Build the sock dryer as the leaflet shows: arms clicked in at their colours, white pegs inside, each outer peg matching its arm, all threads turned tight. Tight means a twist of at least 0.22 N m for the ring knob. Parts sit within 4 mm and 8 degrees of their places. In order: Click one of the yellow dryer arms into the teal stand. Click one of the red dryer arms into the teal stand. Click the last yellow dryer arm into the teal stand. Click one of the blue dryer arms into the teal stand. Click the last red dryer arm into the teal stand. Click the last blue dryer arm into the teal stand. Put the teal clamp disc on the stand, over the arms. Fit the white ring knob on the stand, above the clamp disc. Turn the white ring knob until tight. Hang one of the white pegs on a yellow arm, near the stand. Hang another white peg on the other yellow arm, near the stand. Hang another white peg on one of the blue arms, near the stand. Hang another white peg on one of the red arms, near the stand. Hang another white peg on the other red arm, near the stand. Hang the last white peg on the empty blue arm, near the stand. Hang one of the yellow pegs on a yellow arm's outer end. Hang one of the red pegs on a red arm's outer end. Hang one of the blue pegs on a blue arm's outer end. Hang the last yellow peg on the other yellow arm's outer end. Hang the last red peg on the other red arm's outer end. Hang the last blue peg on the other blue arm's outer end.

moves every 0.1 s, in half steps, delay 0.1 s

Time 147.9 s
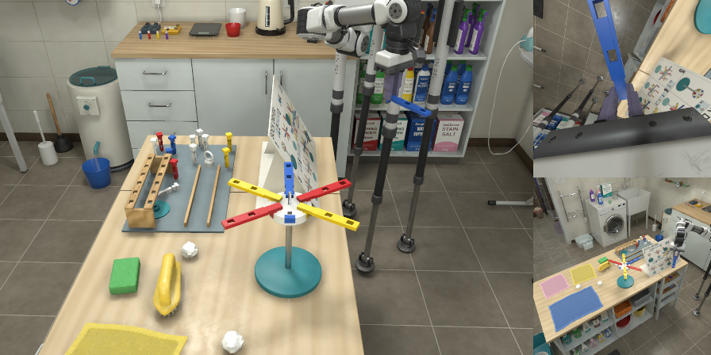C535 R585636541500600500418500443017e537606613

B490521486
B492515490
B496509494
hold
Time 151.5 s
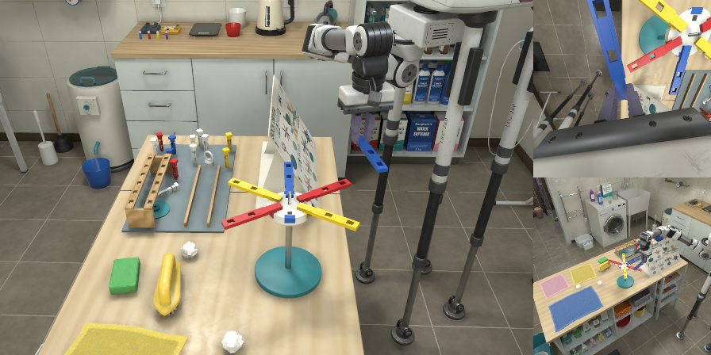C535 R554636484500600500402500480017e538606568

B510530483
B511534480
B513537478
B513539477
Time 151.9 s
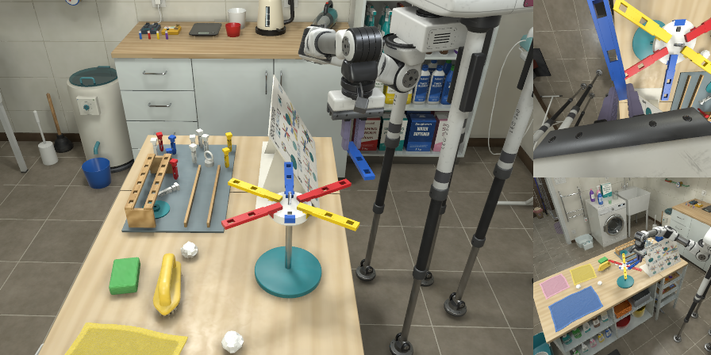C535 R547636476500600500401500485017e535606561

B513538478
B512535480
B510531482
B508525484
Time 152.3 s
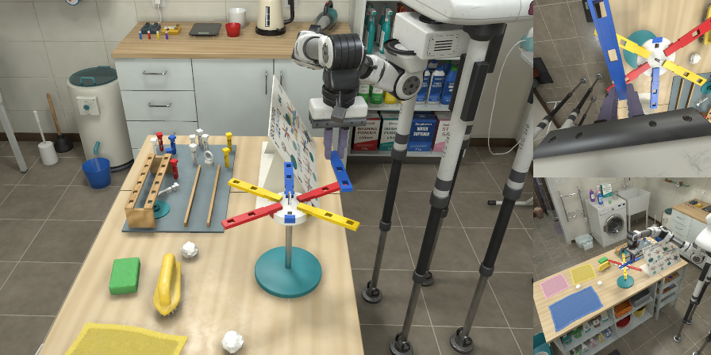C535 R536636467500600500400500492017e530606553

B506519488
B504511493
B502505497
B505507496
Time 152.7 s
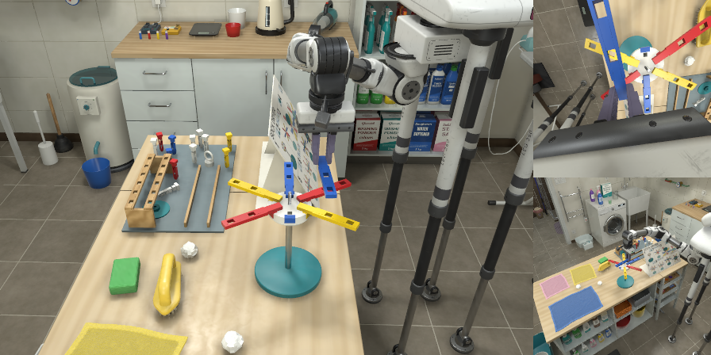C535 R530637462500600500400500495017e527606549

B512516490
B518525483
B522531479
B523532478
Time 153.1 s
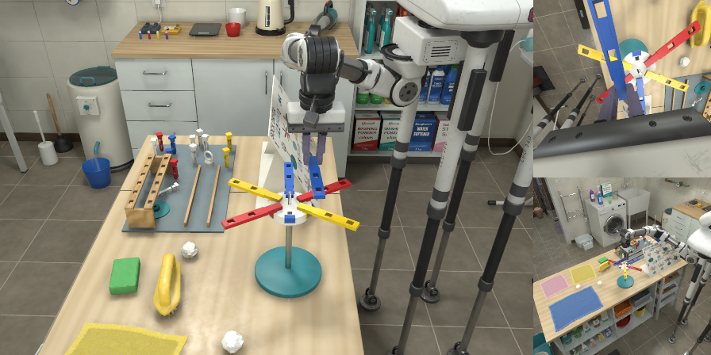C535 R523636460500600500400500498017e523606546

B520528481
B515520486
B508511492
hold
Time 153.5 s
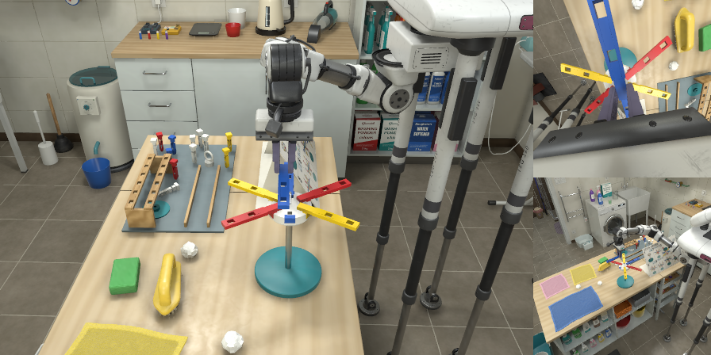C535 R508637455500600500400500504017e513606541

hold
hold
hold
hold
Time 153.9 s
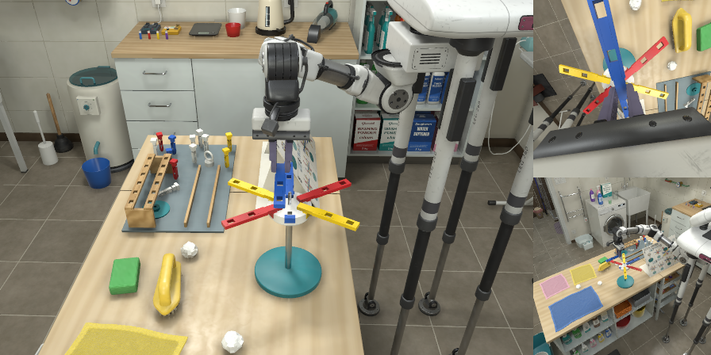C535 R508636455500600500400500504017e513606541

hold
hold
R502508500
R506522497
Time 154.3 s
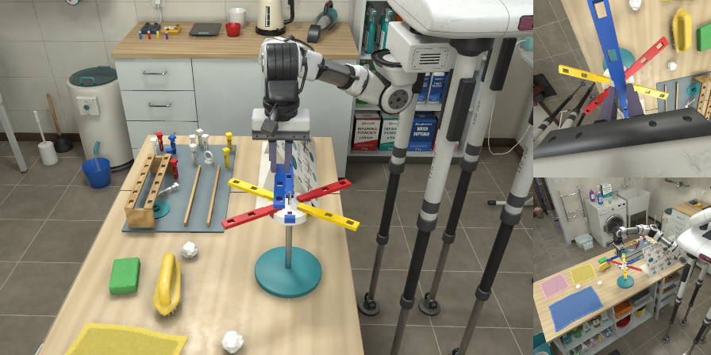C535 R508636455500600500400500504017e513606541

R512546497500498500500
R518564496
R520574496500498500500
R520572496
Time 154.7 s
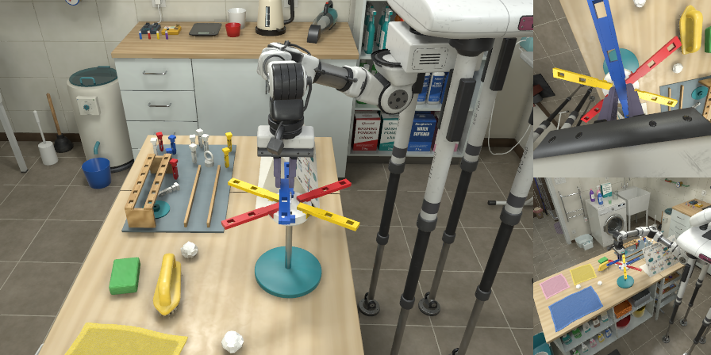C535 R511647454500600500400500503017e511610542

R516554496
R508532497500498500500
R504516500
hold
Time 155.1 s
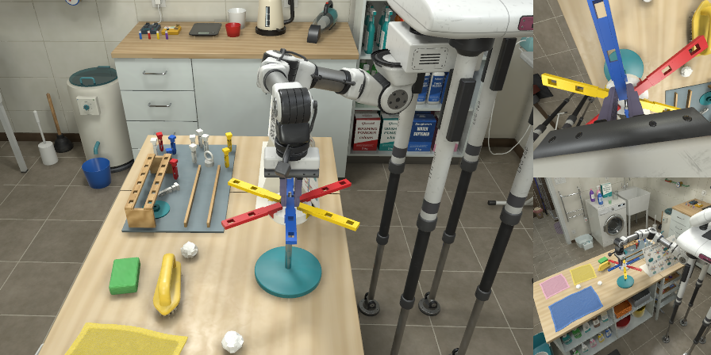C535 R513658453500600500400500502017e509615542

hold
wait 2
R498506500
R498512498500502500500
R498518498
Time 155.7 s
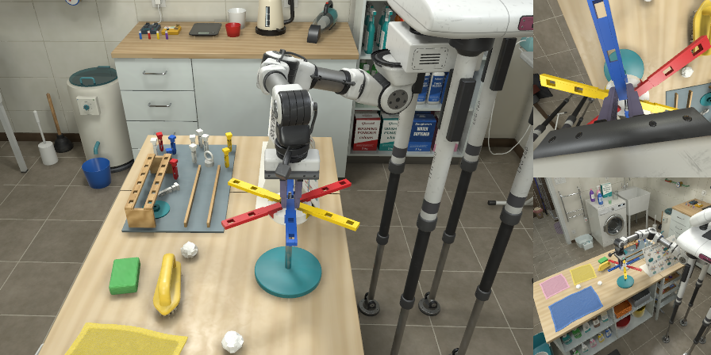C535 R513659453500600500400500502017e508616542

R500520500
R500522502
R500522500
R500520500
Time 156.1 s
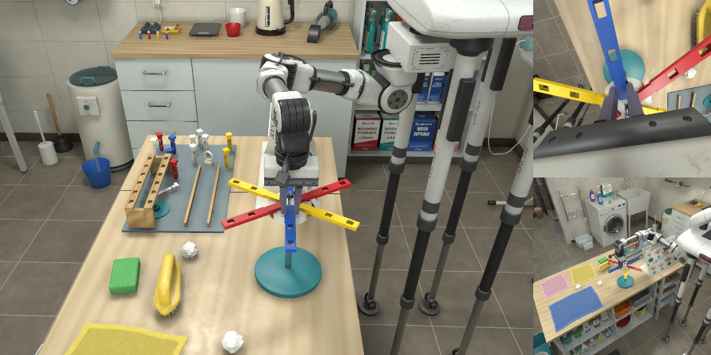C535 R513663453500600500400500503017e508618543

R500518500
R500522500
R500526500
R500520500
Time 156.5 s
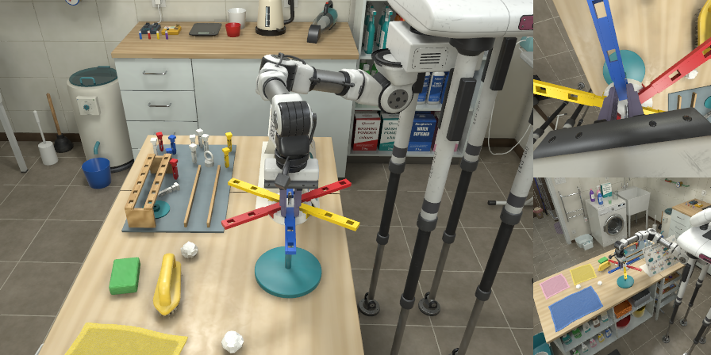C535 R513664453500600500400500503017e507619543

R500510500
R500502500
R500494500
hold
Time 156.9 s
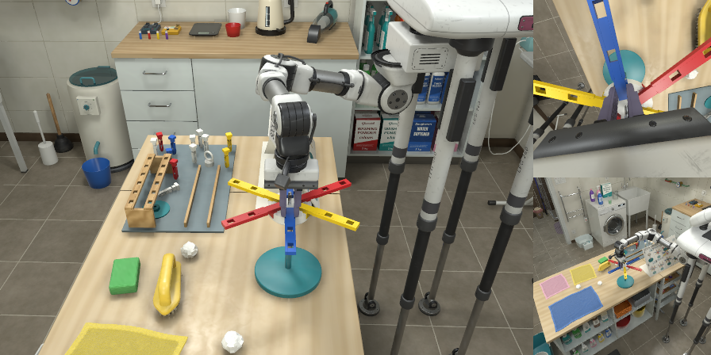C535 R513664453500600500400500503017e507619543

R500492500
hold
hold
R500492500500500500510
R500492500500500500506
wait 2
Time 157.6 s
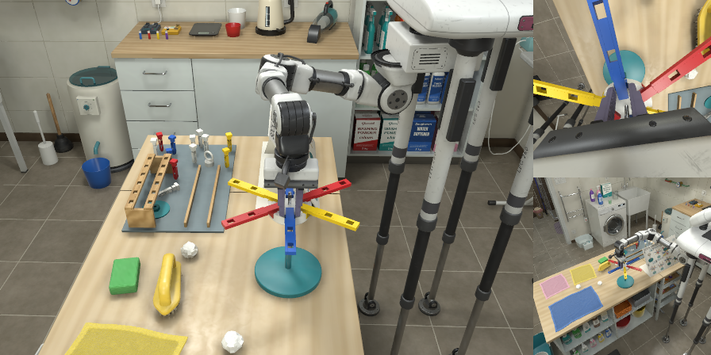C535 R513663453500600500400500503027e507618543

R500498500
R500490500
R500474500
R500454500
